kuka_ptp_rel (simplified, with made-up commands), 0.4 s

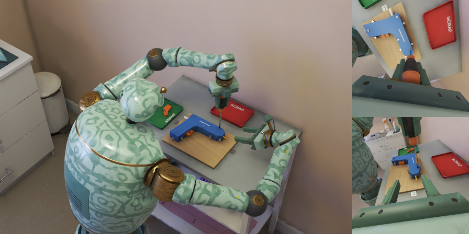R joints 83 45 -53 80 -80 105 -105, 568 -163 119, -25 88 -41, 96 27 -1, 56. L joints 131 -1 -91 62 -111 123 -88, 564 -38 196, -1 0 -100, 94 -34 -1, 29. Torso joints 152. Base. Camera -445 -1040 1514, 43 56 -70, 79 -61 0

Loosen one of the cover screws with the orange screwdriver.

R: PTP_REL {A1 -0.02, A2 -0.05, A3 -0.06, A4 -0.17, A5 -0.02, A6 0.06, A7 -0.15}
L: PTP_REL {A1 -2.28, A2 -0.29, A3 3.63, A4 -0.90, A5 -5.69, A6 3.31, A7 47.04}
L: GRIP(0.0)
